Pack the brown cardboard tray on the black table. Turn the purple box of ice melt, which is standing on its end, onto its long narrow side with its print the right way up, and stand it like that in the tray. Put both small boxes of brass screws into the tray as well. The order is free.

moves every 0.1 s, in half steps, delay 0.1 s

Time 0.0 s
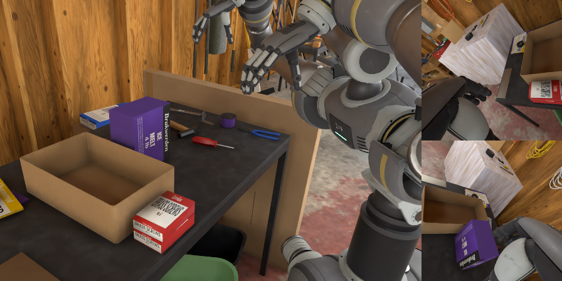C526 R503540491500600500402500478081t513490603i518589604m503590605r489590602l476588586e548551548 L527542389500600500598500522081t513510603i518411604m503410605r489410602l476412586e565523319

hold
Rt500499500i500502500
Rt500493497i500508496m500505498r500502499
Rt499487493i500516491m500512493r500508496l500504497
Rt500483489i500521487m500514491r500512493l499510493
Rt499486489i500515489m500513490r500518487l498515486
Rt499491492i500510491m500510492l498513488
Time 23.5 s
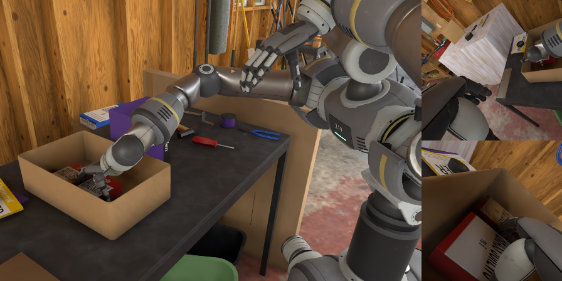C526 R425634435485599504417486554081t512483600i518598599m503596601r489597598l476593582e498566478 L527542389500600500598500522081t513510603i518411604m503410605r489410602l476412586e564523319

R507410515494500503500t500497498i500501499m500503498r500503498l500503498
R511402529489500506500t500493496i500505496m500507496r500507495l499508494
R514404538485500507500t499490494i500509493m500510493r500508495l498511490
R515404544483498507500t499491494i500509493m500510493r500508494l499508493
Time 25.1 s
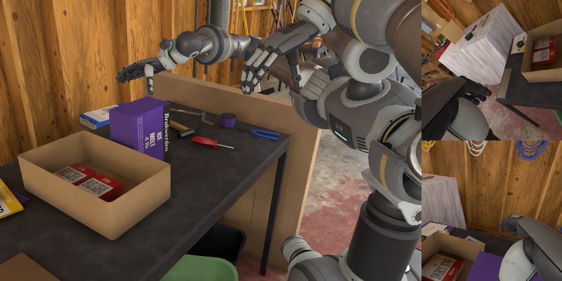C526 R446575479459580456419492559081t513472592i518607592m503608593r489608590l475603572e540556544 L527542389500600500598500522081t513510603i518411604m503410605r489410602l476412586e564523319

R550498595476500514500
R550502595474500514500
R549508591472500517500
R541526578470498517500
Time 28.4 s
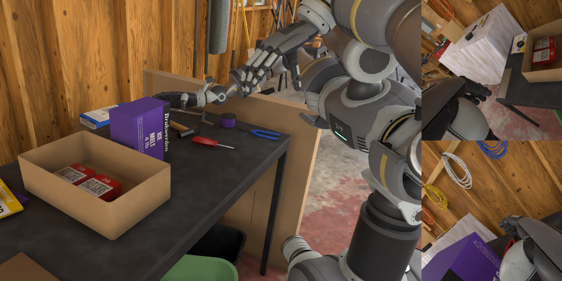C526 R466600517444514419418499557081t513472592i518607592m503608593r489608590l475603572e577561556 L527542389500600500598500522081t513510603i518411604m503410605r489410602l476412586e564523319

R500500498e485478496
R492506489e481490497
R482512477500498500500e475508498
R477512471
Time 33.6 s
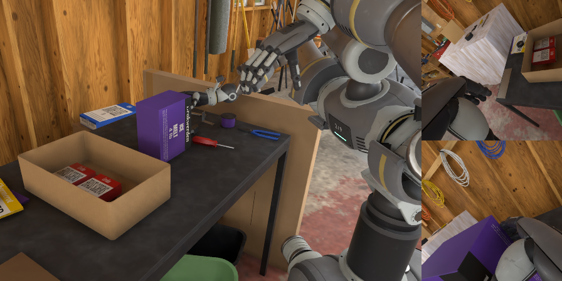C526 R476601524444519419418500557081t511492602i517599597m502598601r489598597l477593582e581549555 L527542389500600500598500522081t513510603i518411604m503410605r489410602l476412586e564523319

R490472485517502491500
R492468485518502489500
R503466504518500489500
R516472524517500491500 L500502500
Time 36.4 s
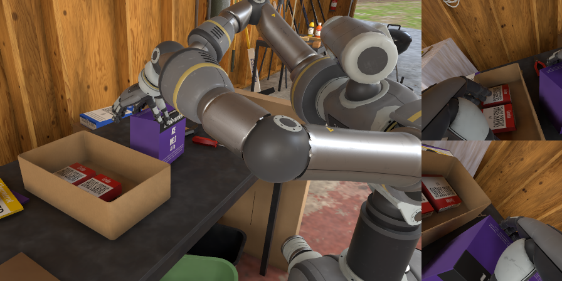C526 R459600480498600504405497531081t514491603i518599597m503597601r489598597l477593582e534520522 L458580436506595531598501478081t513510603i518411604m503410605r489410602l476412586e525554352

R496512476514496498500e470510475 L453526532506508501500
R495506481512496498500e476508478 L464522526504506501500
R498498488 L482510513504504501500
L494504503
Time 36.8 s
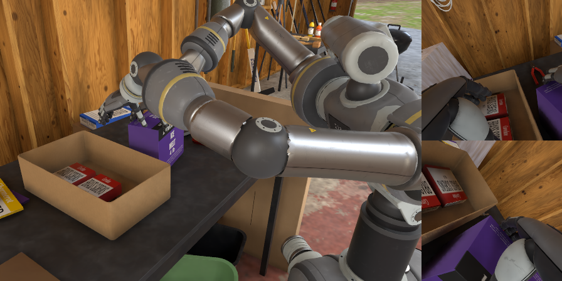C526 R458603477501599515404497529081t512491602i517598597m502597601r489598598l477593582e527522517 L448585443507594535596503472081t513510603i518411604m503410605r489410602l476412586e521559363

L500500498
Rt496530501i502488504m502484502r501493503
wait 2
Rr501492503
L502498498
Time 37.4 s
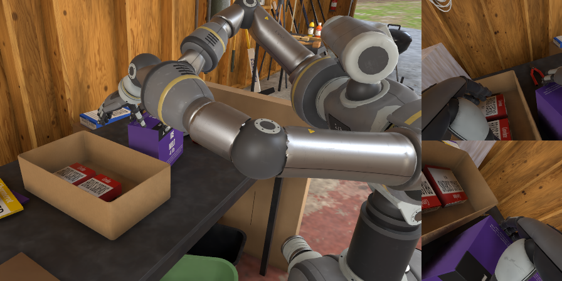C526 R458603476501599514404497529081t512491602i518598597m503597601r489598598l477593582e526522516 L448585443507593535596503472081t513510603i518411604m503410605r489410602l476412586e521560364

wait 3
Lt500501500i500499500
Lt500505498i500494497m500497498r500499499
Lt498512493i500487493m500490494r500493497l500497498
Lt499517490i500482489m500486492r500486492l499491493
Lt499516488i500483488m500485490r500484489l499488490
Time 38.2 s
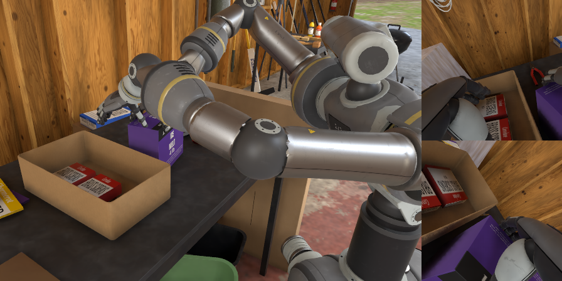C526 R458603476501599514404497529081t512491602i518598597m503597601r489598598l477593582e526522516 L448585443507593535596503472081t512518600i518405602m503405602r489406600l476411585e521560364

Lt501510491i500488490m500491493r500489492l498487488
Li500492493m500492494r500494495
Rt497530501i501489504 Li500498496m500495496r500495496
Li500499497l499496496
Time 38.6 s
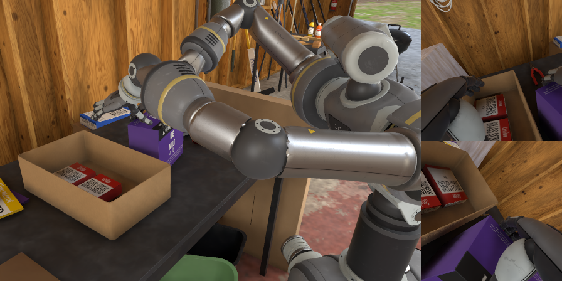C526 R458603476501599514404497529081t512491602i518598597m503597601r489598598l477593582e526522516 L448585443507593535596503472081t512531589i518391592m503392593r489392591l475398573e521560364

R502502498t498517503i500494503m501491502r500495502
Rt500501500i500499500m500499500r500499500e497510507 Li500499499r500499499
R502502498t500499500i500501500m500501500r500501500
Ri501500499m500501499r500501499l500501499e498514511
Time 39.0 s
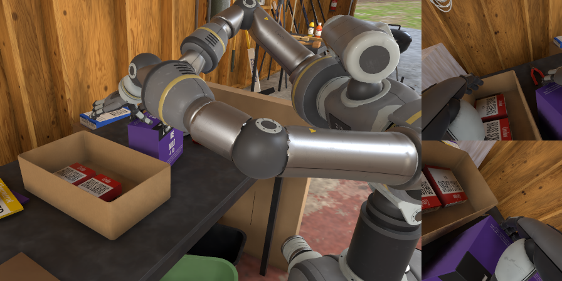C526 R458604476501599514404497529081t512489602i517599597m503598601r489598597l477593582e526523517 L448585442507593535596503472081t513531589i518390590m503389591r489389588l474395570e521560364

R502490498t500501500i500500499l500502499 L503502508t500498502i500503502m500503502r500503502l501502502
R502470500500500500500t500501500i500500499m500501499r500501499l500502498 L506506525t500495504m500502501
R504452514496502503500t500497498i500504497m500504496r501504497l500504496 L511508543t500499501i500501501m500501501r500501501l501500500
R511448541486502504500t503487493i500507496m501508493r501508494l499508492 L512512551500502500500t500498502i500501501m500501501r500501501l500500501e495494531
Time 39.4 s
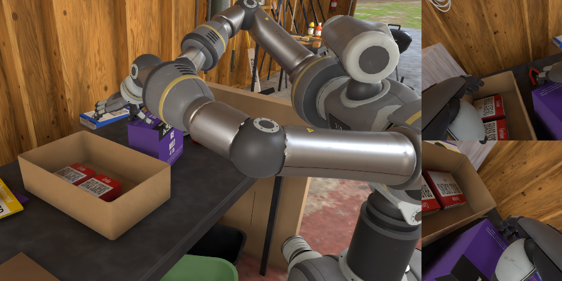C526 R458599476500599514404496528081t512488601i518600595m503600600r489600596l477594581e527524519 L449586446507593536596503472081t512528592i518392591m503391592r489392590l475397572e521560365

R517462570479502505500t499485492i500508496m500508493r500508494 L511514553t500489507i500506504m500504502e497484533
R521484590471502509500t499489493i500506497m500505496r500505496l498506494e584576616 L511514553t500501500i501500500m500501500l500501501e498484535
R523498593469502509500t499494495l499503496e588610617 L512512551t500493504i500504503m500503502
R524504585471502509500t501497497l499503497 L512512549500502502500t500506496i500497499m500499500
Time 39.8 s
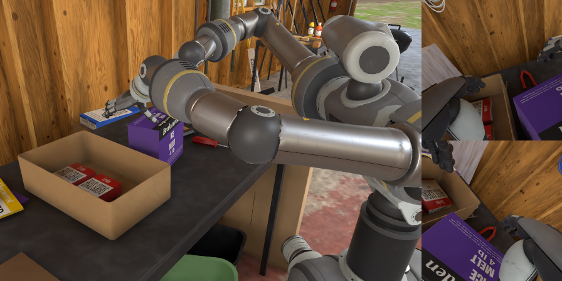C526 R462593491495600496405496531081t512474594i518609591m503608593r489608590l476601575e541531537 L452589457508593535596503472081t512524595i518395593m503393593r489392590l475397572e520558373

R520504574475502508500i500501499 L509512545
R515504556481502505500 L509514545
R509504541485500505500i500499500 L510514549
R506504523i500498501 L509512545500502500500
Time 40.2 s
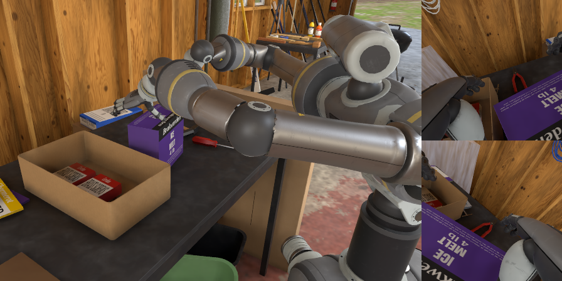C526 R466593504490597480405496532081t513472591i518610590m503608593r489608590l475603572e556563553 L454592467507593535595504471081t512528592i518393593m503393593r489392590l475397572e520559380

Ri500498502 L508508535
Ri500498502 L505504519
hold
L500500500
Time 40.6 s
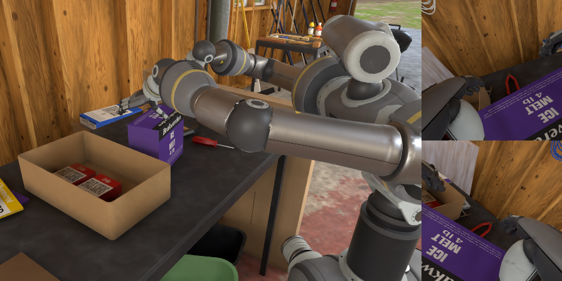C526 R467594507488597477405496532081t513472591i518607592m503608593r489608590l475603572e558575553 L456594474508593535595504470081t512528592i518393593m503393593r489392590l475397572e520560387

hold
R500502500 L502500500
R503514506 L507512503500498500500
R505526507500498500500 L509526507500496500500
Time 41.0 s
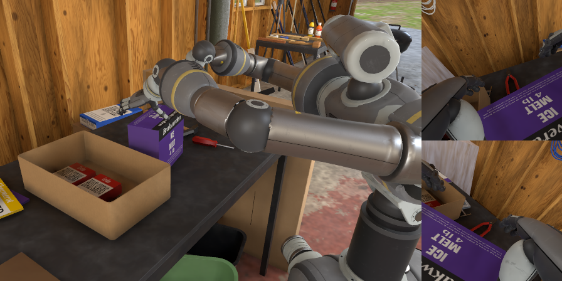C526 R467594507488597477405496532081t513472591i518607592m503608593r489608590l475603572e558575553 L456594474508593535595504470081t512528592i518393593m503393593r489392590l475397572e520560387

R507532505500496500500 L509532505e499506496
R506530501 L508532501e499506494
R508528499 L508528497
R506526499 L506526499
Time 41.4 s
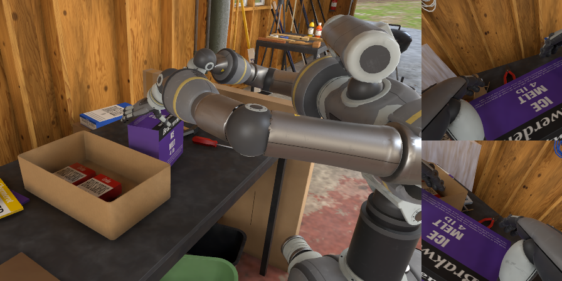C526 R468601508489597477405496530081t513472591i518607592m503608593r489608590l475603572e559583552 L458601475507593535596504471081t512528592i518393593m503393593r489392590l475397572e520562386

R504516499 L504516499
hold
hold
Rt500501501i500499501m500499501r500498501l501498502 Lt500499501i500504503m500501501r500502501l500499499
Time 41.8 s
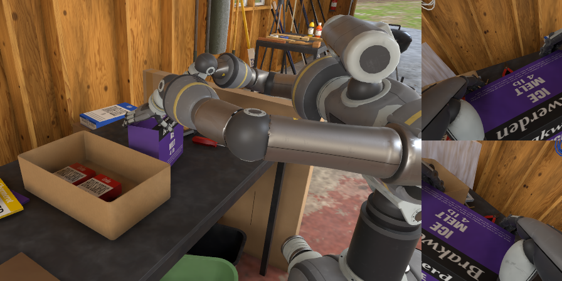C526 R469604508489597477405496530081t513472591i518607592m503608593r489608590l475603572e561587552 L459603475507593535596504471081t512528592i518393593m503393593r489392590l475397572e520564385

Rt500504504i500496504m500495504r500495504l501496505 Lt500495504i500508505m500504504r500505504l501502502
Ri500496504 Li500508505
Rt500504503i500495504m500495504r500496504l501497504 Li500502501m500505504r500504504l501502503
Ri500498501m500495504r500495504l501496504 Lm500506504r500499499l500501502
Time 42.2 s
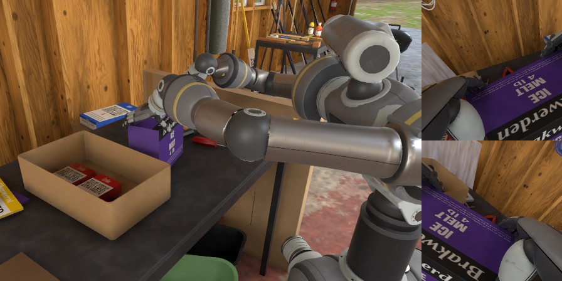C526 R469604508489597477405496530081t513475595i518604595m503603597r489604593l476600576e561587552 L458603475507593535596504471081t512524595i518397596m503396597r490395593l475398574e520564385

Rt500502501m500495503r500499500l500495504 Lt500499501m500506504l501502502
Rt500502501m500499500r500500499l500495504 Lt500498501m500501500l501504504
Rt500503502r500501499l500495503 Lt500498502l501504504
Rt500503502l500495504 Lt500497502l500504503
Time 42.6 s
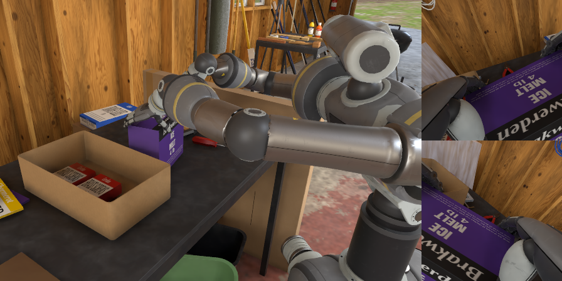C526 R469604508489597477405496530081t513478596i518603595m503601598r489603594l476594581e561587552 L458604475507593535596504471081t512522597i518396595m503398599r489394592l476401577e520564385

Rt500503502l500495504 Ll500504504
Rt500503502l500495503 Lt500498501l500504504
Rt500503502l500495503 Ll500505504
L500500500
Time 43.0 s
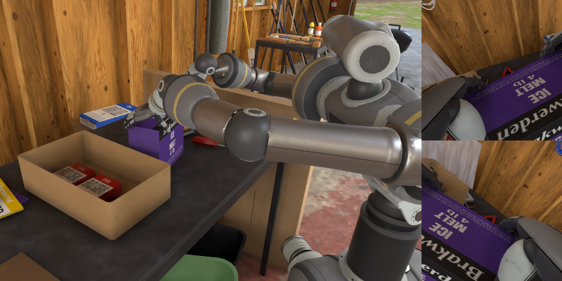C526 R469604508489597477405496530081t513481598i518604595m503602598r489604594l476589585e561587552 L459604475507593535596504471081t512520598i518396595m503398598r489394592l476405581e520564385

Rt500502501l500500501 Lt500498501l500504503
Ll500504503
Rl500499501 Lt500498501l500505503
Rt500501500l500497502 Ll500505503
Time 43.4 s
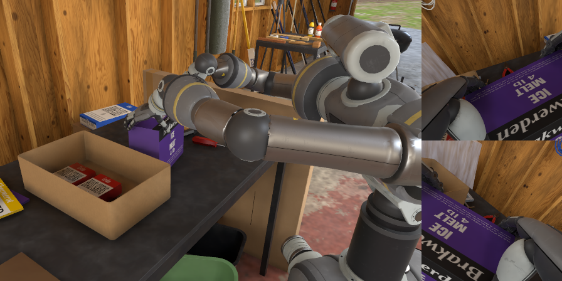C526 R469604508489597477405496530081t513483600i518604595m503602598r489604594l477586587e561587552 L459604475507593535596504471081t512518599i518396595m503398598r489394592l476411585e520564385

Ri500497502r500499501l500509494
Rt500513503i500491504m500496501r500497501 Lt501499500l500501500
Rt501527505i499485506m500492502r500495502 Li500502501l500492495
Rt502536504i499480507m500489503r500494503 Lt501489503i500508503m500504501r500502501l500491494
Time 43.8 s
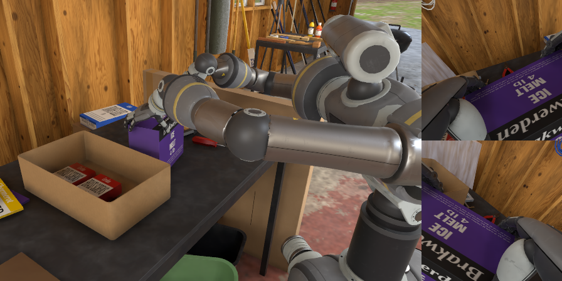C526 R469604508489597477405496530081t513489601i518601596m503601598r489603594l477592583e561587552 L459604475507593535596504471081t513516600i518397595m503398598r489394592l476415587e520564385

Rr500496502 Lt501475505i499514506m500508502r500503502
Ri500481507m500489503 Lt501464505i499519507m500511503r500504502
Rt501530502r500496502 Lt501469503m500511503r500504502
Li500519507m500512503r500504502
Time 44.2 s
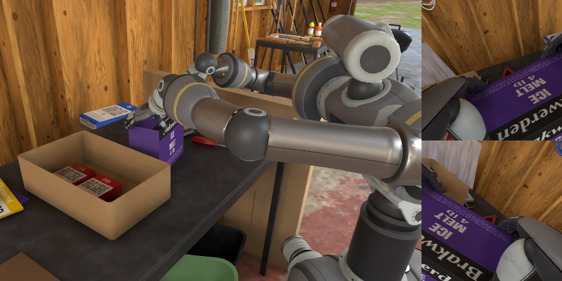C526 R469603508489597477405496530081t513493603i518600597m503599599r489601595l477594581e561587552 L459603475507593535596504471081t513507602i517400597m503400599r489397593l476407582e520564385

Ri499481506 Lr500503502
hold
Li499519506
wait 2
R500496498 L500496502
R500492498 L500490500
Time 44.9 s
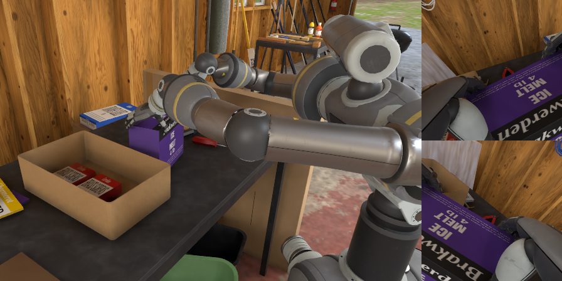C526 R469603508489597477405496530081t513493603i517599597m503599599r489600596l477594581e561587552 L459603475507593535596504471081t513507603i518401597m503401599r490398594l476407582e520564385

R500486500 L500486500
R500480500 L500480500
R500472500 L502472500
R502464500 L504464499
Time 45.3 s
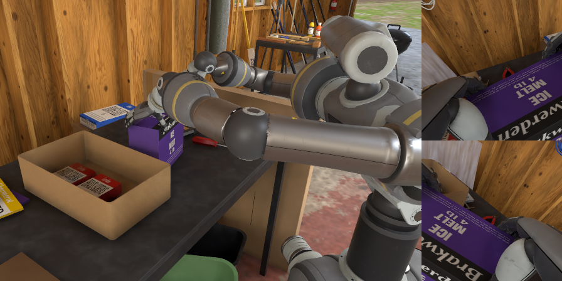C526 R468602508489597477405497530081t512492603i517599598m503598599r489600596l477594581e560586552 L458602475507593535596503471081t512508603i517401598m502402599r489399595l476407582e520563385

R502450500 L502450498
R502438500 L500438498
R502424500 L502424498
R504414499 L504416499e506456509
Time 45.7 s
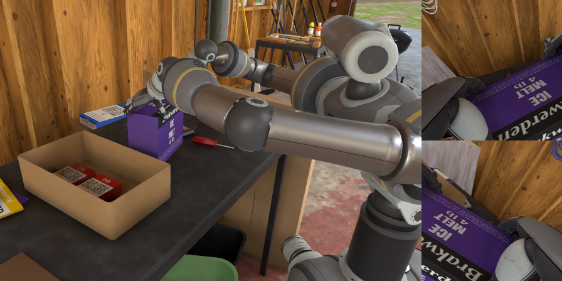C526 R468591508489597477405497530081t512492603i517599598m503598599r489600596l477594581e559579553 L458591475507593535596503471081t512508603i517401598m502402599r489399595l476407582e520559385

R502408500 L502408500e510448513
R501408496 L501408494m501511502r499502501e514440512
R500416474500504500500 L496416472500502500500e511448494
R500432447500508500500 L491432447500506500500e506470473
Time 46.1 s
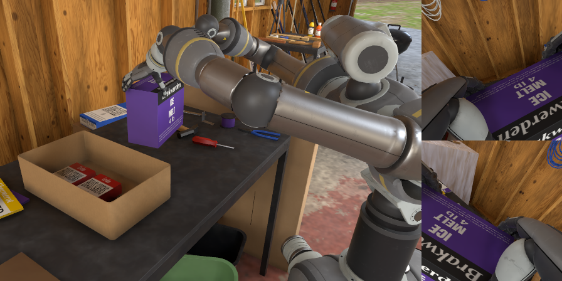C526 R468572507489597477405496531081t511492603i517599598m502598599r489600596l477594581e557563553 L458572474507593535596503471081t512508603i517401598m502402599r489399595l476407582e522548387

R494462416500510500500 L480462416500510500500e501486445
R491484396500512502500 L475482399500512502500e499494429
R492496386500514500500 L474494391500514500500e500506427
R492496386500514500500 L474496391500514500500e501514433
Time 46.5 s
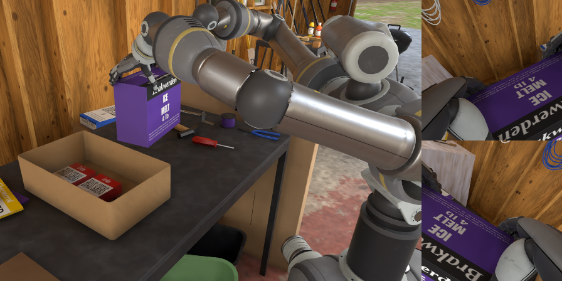C526 R466566488487597478408497538081t512492603i517598598m503598599r489600596l477594581e554536545 L453566456510593534593504463081t512508603i517402598m503402600r489400595l476407582e523544377

R492500388500514502500 L476500392500512500500e502520439
R492502388500514502500 L475502395500512502500e504522447
R493506392500512500500 L475506399500512500500e505522459
R492508400500512500500e438478419 L478506404500512500500e503520467
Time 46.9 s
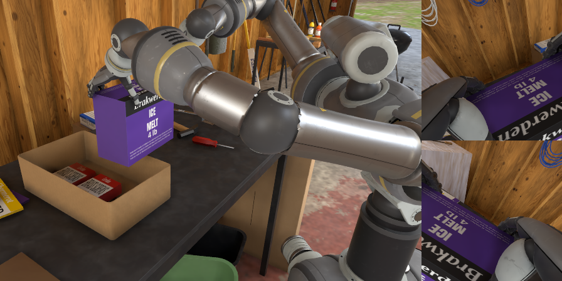C526 R463568463485597480412496548081t512492603i517599598m503598599r489599596l477594581e542517526 L447568433513593533589504454081t512508603i517402598m503402600r489400595l476407582e523549363

R494506416500510500500e436508440 L483506420500510500500e502516477
R495504432498508502500e446516452 L485506435500508500500e502510486
R498500448498508502500e459516462 L490500451498506502500t504470502i501516505e503504491
R500498462e467516473 L496496464498504502500e502502498
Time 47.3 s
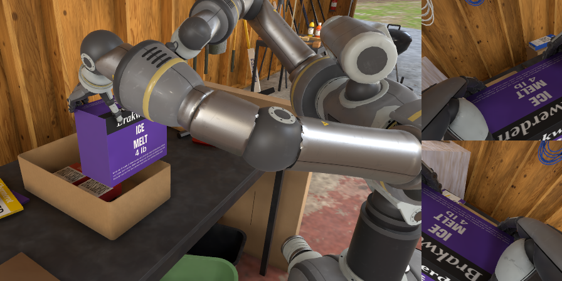C526 R461571445483597480416497554081t512492603i517598598m503598599r489599596l477594581e529515511 L443570416516593532585503448081t512508603i517402598m503402600r489400595l476407582e523553358

R501496482500502500500 L499496482500502500500
hold
L502494502
hold
